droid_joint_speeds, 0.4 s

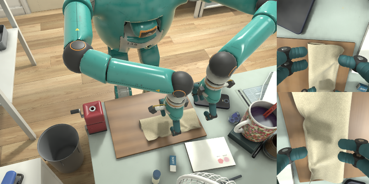R joints 119 37 -81 76 97 -87 -116, 554 -8 48, -7 0 -100, -100 -2 7, 46, tips 0 -33 130, 12 31 130, -12 31 131. L joints 124 56 -89 92 -76 83 62, 541 118 80, -6 0 -100, 100 1 -6, 46, tips 0 32 130, 12 -31 130, -12 -31 130. Torso joints 335. Base. Camera 931 -219 767, -59 15 -79, 25 97 0

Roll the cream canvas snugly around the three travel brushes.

[0.03, 0.10, -0.08, 0.50, -0.14, 0.15, 0.41, 0.63, 0.000, 0.000, 0.000, 0.000, 0.000, 0.000, 0.000, 0.000, 0.000, 0.10, 0.47, 0.06, 0.54, -0.05, 0.02, 0.12, 0.64, 0.000, 0.000, 0.000, 0.000, 0.000, 0.000, 0.000, 0.000, 0.000, -0.002, 0.000, 0.000, 0.000]
